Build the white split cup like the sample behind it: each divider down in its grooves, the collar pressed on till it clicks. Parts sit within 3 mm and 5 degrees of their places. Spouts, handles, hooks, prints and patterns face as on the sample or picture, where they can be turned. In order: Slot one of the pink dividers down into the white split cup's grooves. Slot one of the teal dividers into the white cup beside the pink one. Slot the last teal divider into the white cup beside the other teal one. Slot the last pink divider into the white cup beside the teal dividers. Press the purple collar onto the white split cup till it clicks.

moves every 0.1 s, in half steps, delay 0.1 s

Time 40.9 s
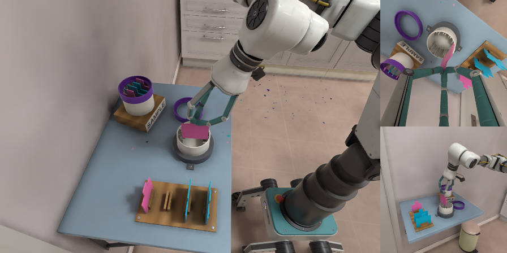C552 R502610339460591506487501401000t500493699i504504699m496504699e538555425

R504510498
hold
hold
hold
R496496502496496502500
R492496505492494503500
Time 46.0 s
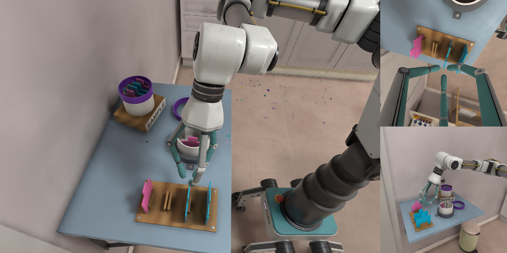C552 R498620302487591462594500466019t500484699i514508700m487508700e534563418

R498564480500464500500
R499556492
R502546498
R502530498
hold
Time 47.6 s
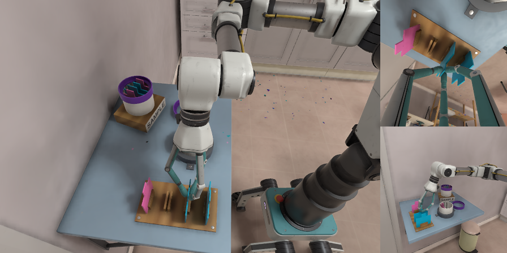C552 R497632299495591460599500486003t500491700i506504700m494504700e533572414

Rt500507497i492494496m506495496
Rt500513496i486492494m509493495
Rt500514495i485491493m512492494
Rt500513495
R502488498t500512496i487490494m512491494
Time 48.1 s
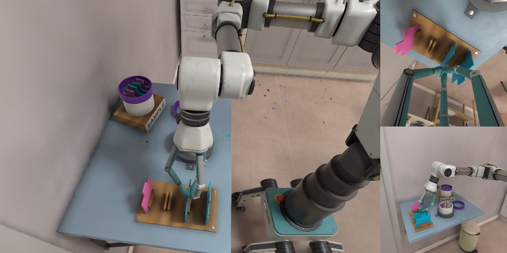C552 R497633299495591460599500486000t500493699i504504699m495504699e533572414

R504470498
R504442498500502502500e498464498
R504416498500506502500e498450498
R504394502502514502500e500440500
R507382507502526500500e504432504
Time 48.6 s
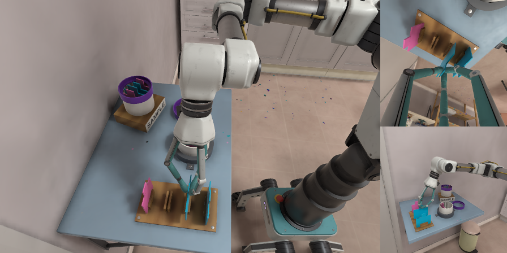C552 R497621299493591460599500483000t500493700i504504699m495504699e532565414

R510388523500542500500e514432521
R512412547500558500500
R516442569500572500500
R515468583500580500500
R516486589500584500500
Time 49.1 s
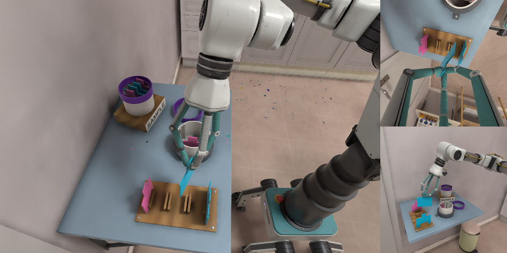C552 R498605307480591465587500451000t500493700i504504699m495504699e535555418

R516494589500584500500
R516496589502584500500i488489494m511490495
R515498587502584500500
R513498587502586502500e523478532
R511498587500586502500
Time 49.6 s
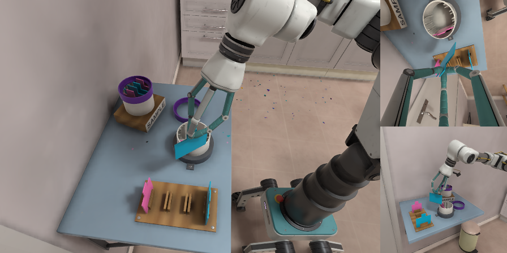C552 R500605326464592482546501411000t500492700i504503699m495503699e541552428

R509504586500582502500
R508516576502578500500
R507530558502564500500
R505540534502546500500
R503538514502526500500
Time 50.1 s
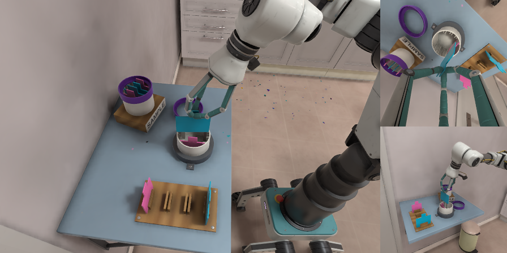C552 R501609344459591504493501400000t500492700i504503699m495503699e543550431

hold
hold
R502500498500502502500
hold
hold
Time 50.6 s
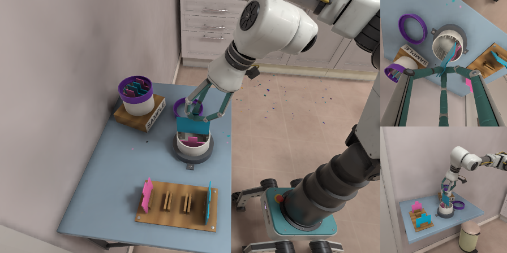C552 R501612345460591507487501401000t500492700i504503699m495503699e542551430

hold
R504506496498500498500t500512495i489489494
R504514496498502498500
R504522496498502498500
R502526498
R502530498
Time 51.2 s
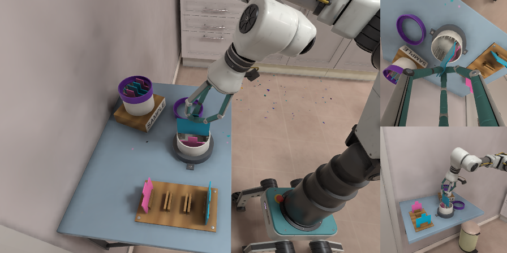C552 R501614345460591506486500401000t500492699i504503699m495503699e542553431

R502534498
R504546498
R504558498e501532508
R504566498e501536508
R502566498e501536508
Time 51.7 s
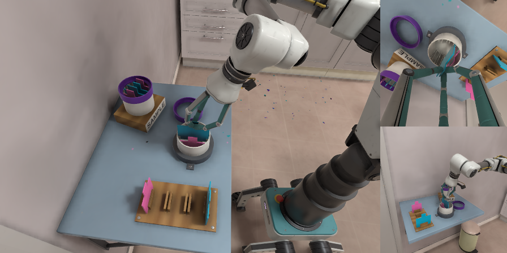C552 R501622345460592506486500401000t500492699i504503699m495503699e541558431

R502556498
R502540498t500513495i489489494m510491495
hold
hold
hold
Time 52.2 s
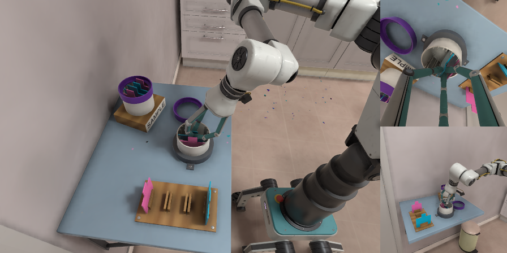C552 R501633345460592506486500401000t500492699i504503699m495503699e541563431

hold
Rt500510497i492492496m507493497
Rt500503499i497497499m502498499
R502498498t500499500i501500500m499500500
Rt500499500i501501500m499501500
Rt500499500i502501500m498501500
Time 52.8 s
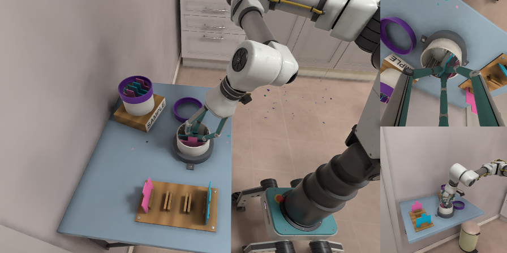C552 R501633345460592506486500401002t500491700i505503700m494504700e541563431

Rt500498500i502501500
Rt500494500i507503500m494503500
Rt500493500i508504500m493503500
Rt500496500i506503500
hold
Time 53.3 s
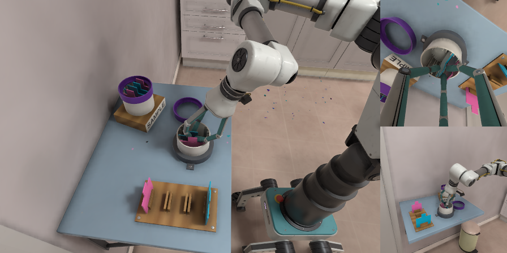C552 R501633345460592506486500401019t500483700i513508700m487507700e541563431

R502496498t500501500
R502480498500498500500
R502460498500492500500
R505434492500476500500
R508420479500456500500
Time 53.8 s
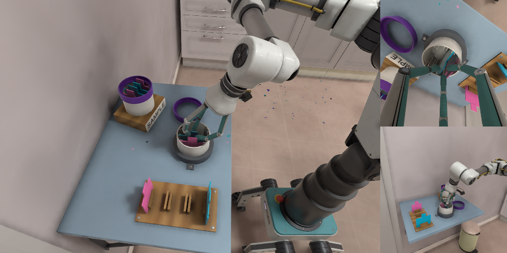C552 R501630344460592505488500401019t500484700i514508700m486508700e541562431

R513428459500438500500
R515448437500428500500
R517472418500422498500
R518486408500422498500e491494487
R520492404500420500500
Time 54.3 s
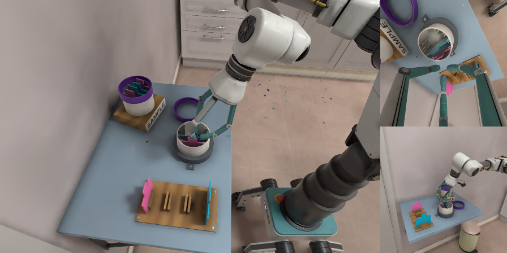C552 R504619333462592488532500405019t500484700i514508700m486508700e543557433

R520494402500420500500
R520496400498420500500
R518498400498420500500
R516500400498420500500
R516502402498420500500
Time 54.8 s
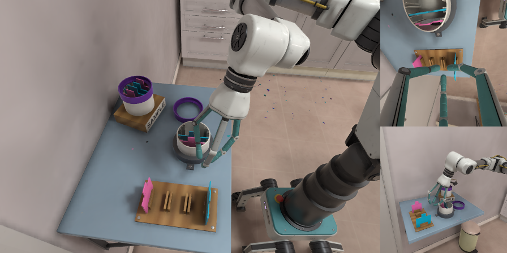C552 R508619313475592470577500436019t500484700i514508700m486508700e539557426

R513518413500420500500
R510534427500426500500
R506550451500442500500e486532473
R504558472498460500500
R503554488
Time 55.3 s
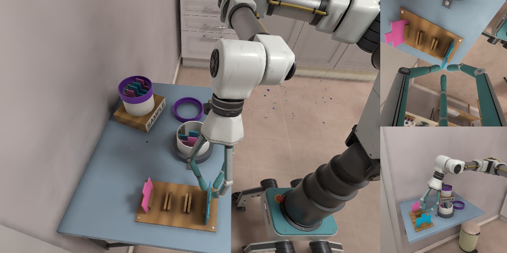C552 R511624297493592462598499480019t500484700i514508700m486508700e533561415

R502546496
R502530498500496502500
hold
hold
R502500498500500500500
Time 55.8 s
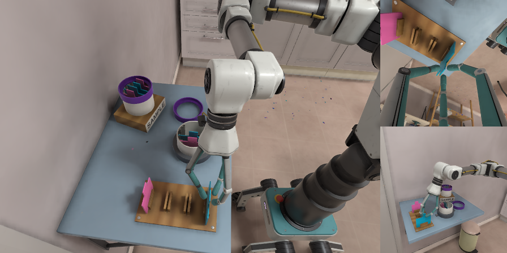C552 R511632296495592461599500487019t500484700i514508700m486508700e533566415

hold
hold
Rt500506500i495497500m505498500
hold
Rt500506500i495497500m505498500
Rt500506500i495497500m505497500
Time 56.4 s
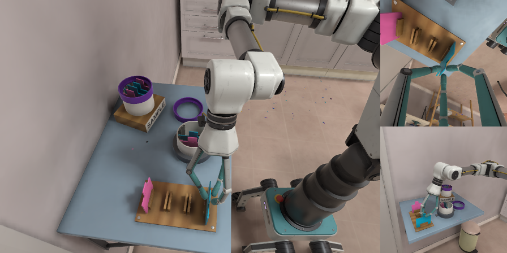C552 R511632296495592461599499487009t500489700i509506700m490506700e533566415

Rt500506500i495497500m505497500
Rt500501500i499499500m505497500
Rt500500499i500499499m505496499
Rt500507497i494495497m505495497
Rt500512496i488492495m509493495
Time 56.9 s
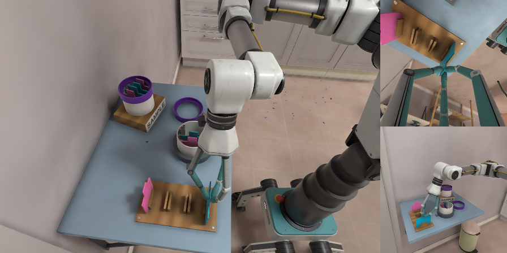C552 R511632296495592461599500487003t500491700i507504700m495504700e533566415

Rt500515495i484491493m513491493
R502488498i486491494
R502468498
R502442498500502500500m512491494
R504416498500506500500
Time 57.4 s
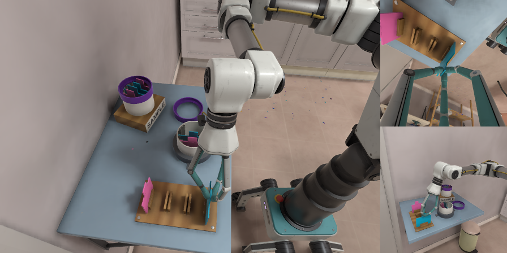C552 R511631296495592461599500487000t500493700i505504699m496504699e533566415

R504396502500516500500
R505380508502526500500e511426509
R502388528502540500500
R499410554502558500500
R495444579502572500500
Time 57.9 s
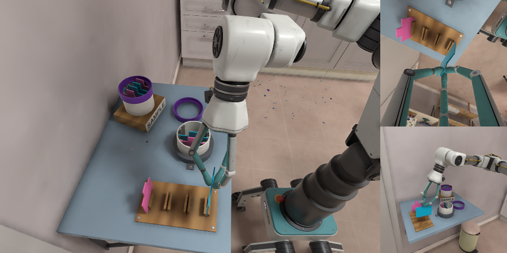C552 R510611298490592462597500475000t500493700i504504699m496504699e534554415

R492470597500580500500
R491486603500584502500
R489494605500586502500
R489496603502586502500
R486498601502586500500e534478545
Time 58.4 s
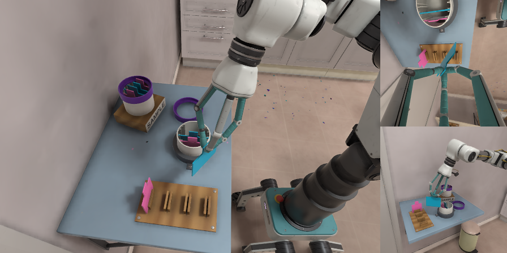C552 R507604317472592472570500429000t500493700i504504699m496504699e541548427

R486496601502584500500
R485498604502584500500
R484502598502582500500
R485516588502578502500
R489530565502566502500
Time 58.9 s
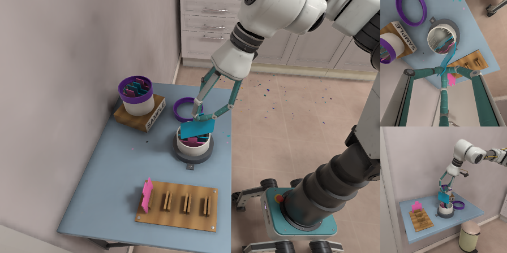C552 R503604340462592493519500402000t500493700i504504699m496504699e547544435

R495542539502546500500
R499538516500526500500
R502524504502512500500
hold
hold
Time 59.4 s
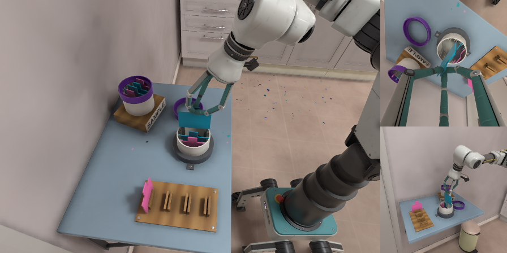C552 R502611350461592506488501401000t500493700i504504699m496504699e547546435

hold
hold
R502506500496502500500
R500514500494502501500
R500522502
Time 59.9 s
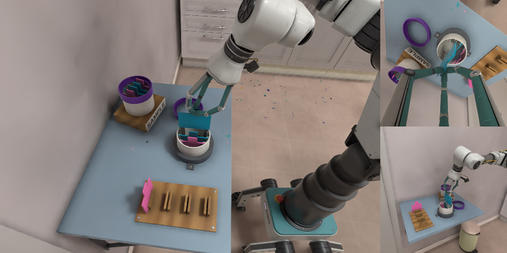C552 R502612350461592505487500401000t500493700i504504699m496504699e547547436

R500524500
R502528500e505514512
R502534498
R502546498
R502560498
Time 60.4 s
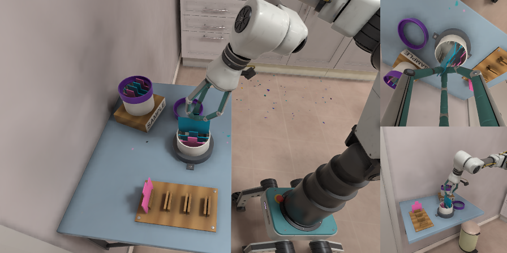C552 R501619350461592504486499401000t500493700i504504699m496504699e547551436

R502568498
R504568498
R504554498
R504538496
R502522498
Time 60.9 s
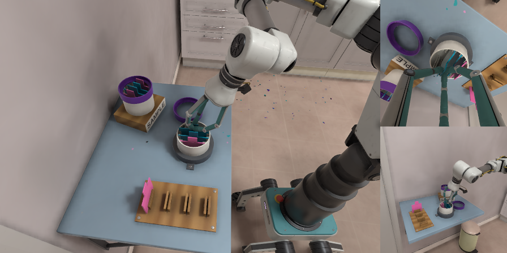C552 R502632350461592504486499401000t500493700i504504699m496504699e545558436

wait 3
Rt499510496i491493496m509493496
Rt500503499i497498499m503498499
Rt500499500i501500500m499500500
Rt500499500i501501500m499501500
Rt500498500i502501500m498501500
Rt500498500i502501500m498501500
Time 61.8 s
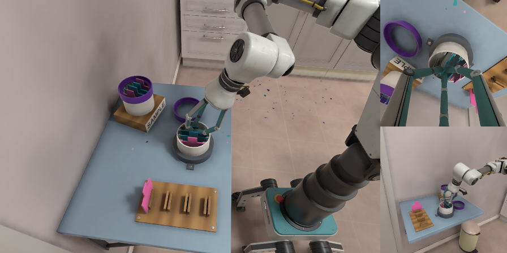C552 R501633350461592504486499401004t500491700i506506700m494506700e545559436

Rt500495500i505502500m495502500
Rt500494500i507503500m493503500
Ri506502500m494502500
hold
hold
hold
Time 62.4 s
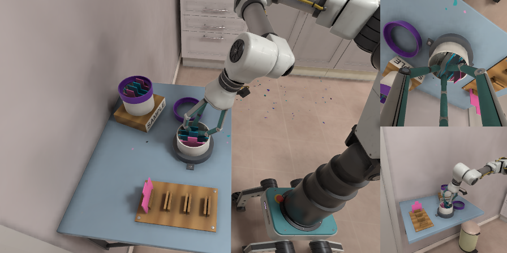C552 R501633350461592504486499401019t500484700i514508700m486508700e545559436

R502494498
R502478498500498500500
R502460496500494500500
R497434490500476500500e520464520
R488420479500456502500e524462524
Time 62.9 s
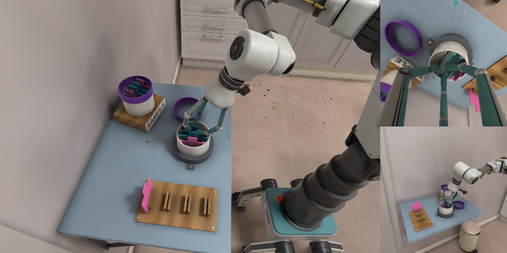C552 R501631350461592504487499401019t500484700i514508700m486508700e546558437

R472430458500438502500e515466511
R456452435500428502500
R443476418500422500500
R434486407498420502500
R432492403498420502500
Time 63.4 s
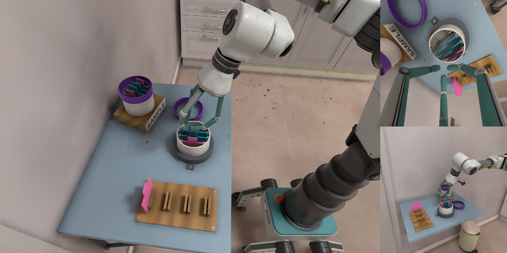C552 R495619341462592489527499404019t500484700i514508700m486508700e546552437

R430496402498420502500
R429498402498420502500
R429498400498420502500
R429496400498420504500e455510416
R429500402498420504500
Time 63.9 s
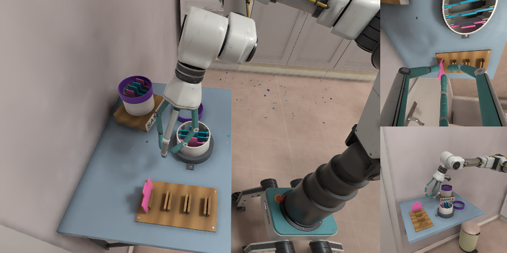C552 R482619320474592470573498432019t500484700i514508700m486508700e539555425

R436516413498420504500
R446534428498426504500
R464552453500442502500
R482558473500460502500
R495554490500478502500
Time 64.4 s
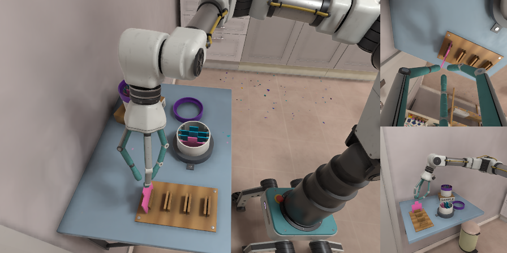C552 R470625303493591460598499480019t500484700i514508700m486508700e530562405

R500546498
R502528500
hold
R504504498
hold
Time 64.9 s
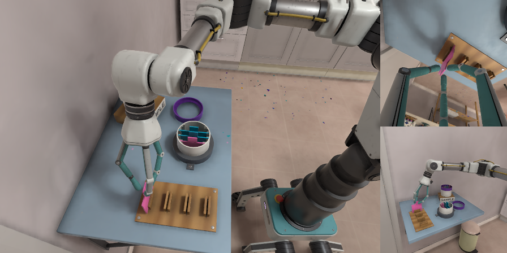C552 R469632302495591459599500487019t500484700i514508700m486508700e529566405

hold
hold
Rt500506500i495497500m505497500
hold
Rt500506500m505497500
Rt500506500i495497500m505497500
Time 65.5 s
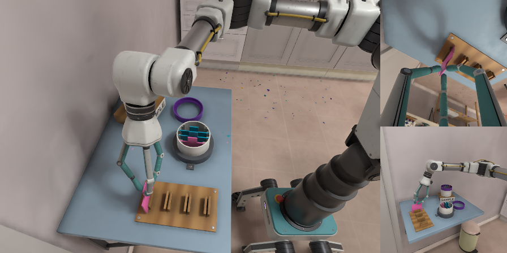C552 R470632302495591460599500487011t500489700i510506700m490506700e529566405

Rt500506500i495497500m505497500
Rt500501500i495497500m501499500
Rt500503499i498498499m502498499
Rt500508497i495495497m506495497
Rt500513495i491493495m512492495
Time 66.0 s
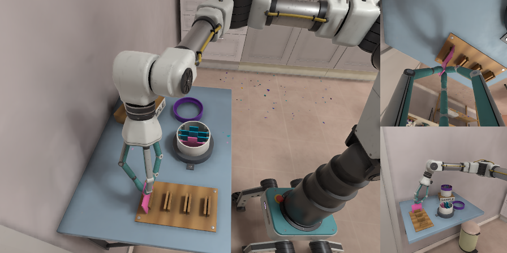C552 R470632302495591460599500487004t500491701i506505700m493505700e529566405

R502498498t500515494i487490493m514490493
R502488498i486491494e500490498
R502468498t500513495e500480498
R502440498500502500500i487491494e502468500
R504414498500506500500m513491494e502456498
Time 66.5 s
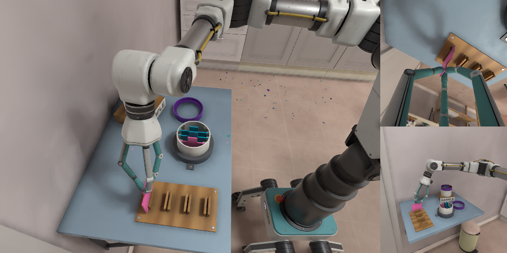C552 R469631302495591460599500487000t500494700i504505699m496505699e529564405

R506392499500514500500
R513380507500524500500
R526388526500540500500
R543412555500558500500e534440571
R561444579500572500500
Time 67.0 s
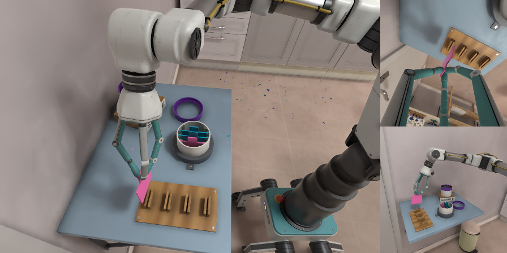C552 R471609304488591461596500471000t500494700i505505699m496505699e533551410

R572470596500580500500
R579488602500584500500
R579496604500586500500
R579498602500586500500e555478580
R577498602502586500500e552474568
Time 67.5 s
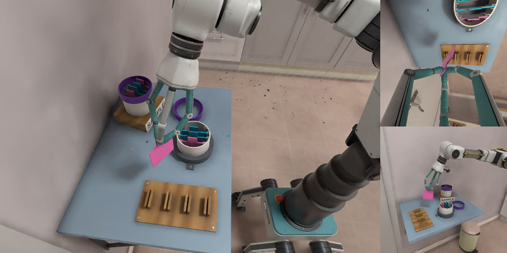C552 R482604323471591471571500429000t500494700i505505699m496505699e541546427

R577498602502586498500
R575498602502586498500
R570506596500584500500
R562518587500580500500
R548530566502566500500
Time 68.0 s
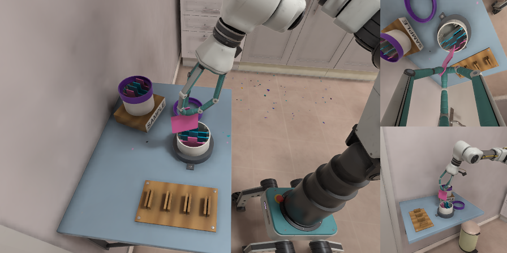C552 R498605347459591495514500401000t500494700i505505699m496505699e552541440

R527540538502546500500e502506506
R513536515502526500500
R506524503
hold
hold
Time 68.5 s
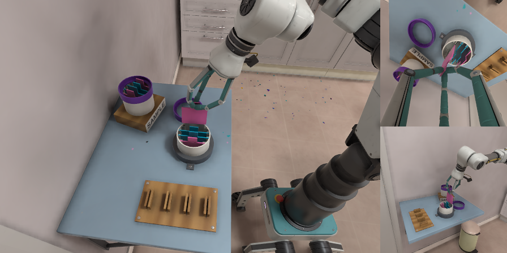C552 R502611355459591506488501401000t500494700i505505699m496505699e552542440

hold
hold
R502506496502502498500
R502514496502504498500
R502522496502504498500
R502524498
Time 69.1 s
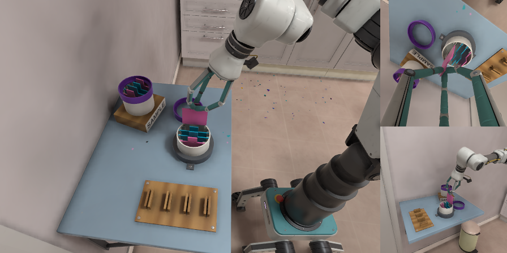C552 R502613355460591507487502401000t500494700i505505699m496505699e551542439

R504528498
R504534498m512490494
R502546498
R502560498
R502568498
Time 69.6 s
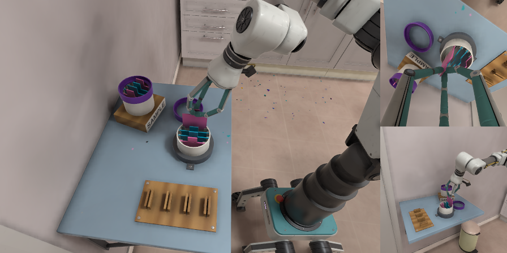C552 R502619355461592508486502401000t500494700i504505699m496505699e549546438

R504566498
R504554498
R504538498e498522502
R502522498e500512502
Re502500502
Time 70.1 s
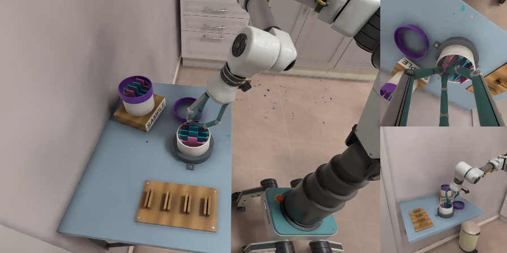C552 R502632355461592508485502401000t500494700i504505699m496505699e547554438

hold
hold
hold
hold
hold
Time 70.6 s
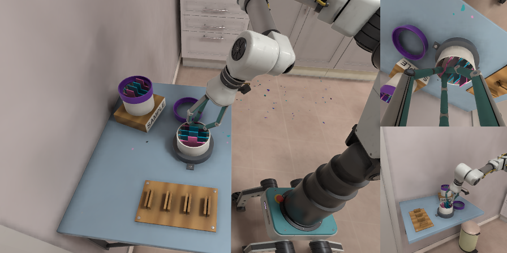C552 R502633355460592508485502401000t500494700i504505699m496505699e547553438

Rt500506498i494495497m506495497
Rt500500501i500500501m501500500
Rt500499500i501500500m499500500
Rt500499500i501501500m499501500
Rt500498499i502501499m498501500
Rt500498500i502501500m498501500
Rt500492499i508503500m492503500
Rt500494500i506502500m493502500
Ri505501500
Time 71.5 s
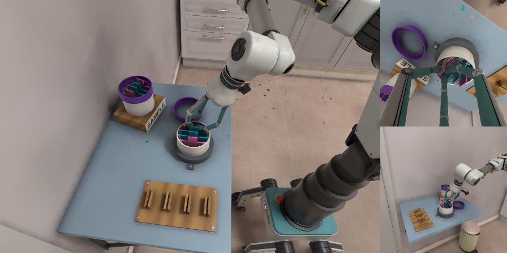C552 R502633355461592508485502401017t500485700i512508700m488508700e547553438

hold
R502486498
R502468498
R502452498
R502446498
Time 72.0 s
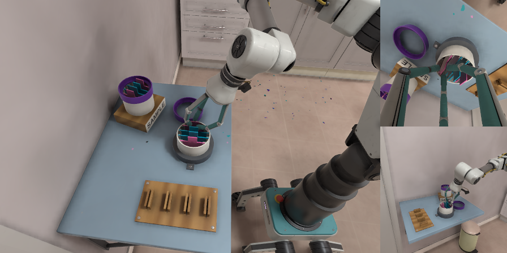C552 R502630355461592507486502401019t500484700i513508699m486508700e548551438

R502454498
hold
R502484498
hold
hold
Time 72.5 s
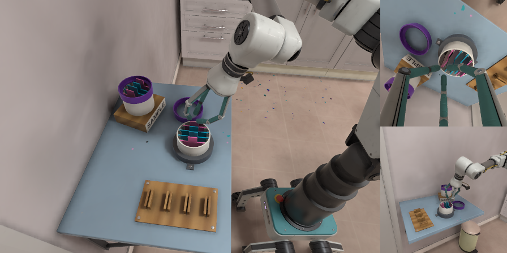C552 R502624355461592507486502401019t500484700i513508699m486508700e549548438

hold
R499490514499500494500t500498500i502501500m498501500
R495482533499500486500t500492500i507504500m493503500
R485474565496500476500t500487500i512507500m489506500
R480474594493500466500t500484500i515508500m486508500
R476486616491500461500t500483500i516509500m485509500
